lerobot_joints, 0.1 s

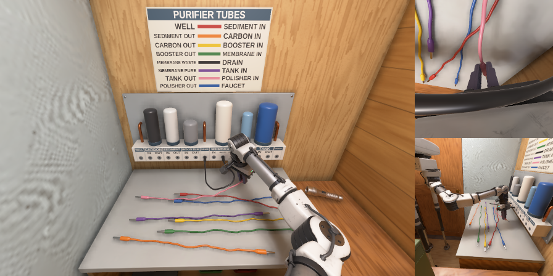R joints 50 80 -75 81 62 -98 73, 866 -162 82, 19 -21 -96, 74 67 0, 12. Torso joints 659. Base. Head 0 28. Camera 262 0 619, 88 0 -47, 0 -100 0
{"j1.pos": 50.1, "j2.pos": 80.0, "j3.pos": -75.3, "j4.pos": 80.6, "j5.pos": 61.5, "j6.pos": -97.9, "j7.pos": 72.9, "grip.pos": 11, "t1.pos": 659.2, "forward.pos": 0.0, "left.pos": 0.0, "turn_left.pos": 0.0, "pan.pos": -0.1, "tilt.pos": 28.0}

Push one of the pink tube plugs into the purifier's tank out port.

{"j1.pos": 55.5, "j2.pos": 81.4, "j3.pos": -74.5, "j4.pos": 83.0, "j5.pos": 63.8, "j6.pos": -94.1, "j7.pos": 56.9, "grip.pos": 0, "t1.pos": 659.6, "forward.pos": -0.1, "left.pos": 0.0, "turn_left.pos": 0.0, "pan.pos": 0.1, "tilt.pos": 28.1}
